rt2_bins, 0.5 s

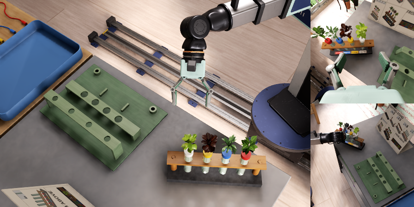R 764 76 248, 45 59 -67, 80 -61 0, 87. Base. Camera 1137 563 1164, -26 -50 -83, -85 53 -5

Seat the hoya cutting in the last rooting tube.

0 119 116 145 122 131 128 0 128 128 128
